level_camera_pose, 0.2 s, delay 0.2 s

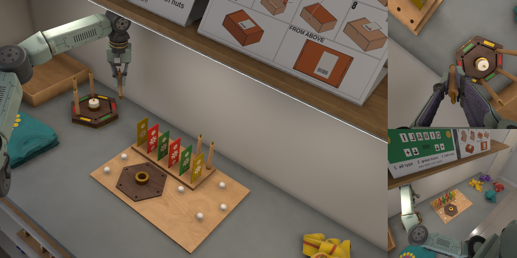R -196 864 1236, 0 100 -1, -100 0 -7, 11. Base. Camera 1025, 6 66 75, 100 -9 0
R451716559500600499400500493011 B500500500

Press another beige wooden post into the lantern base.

R438723570500600500400500491000
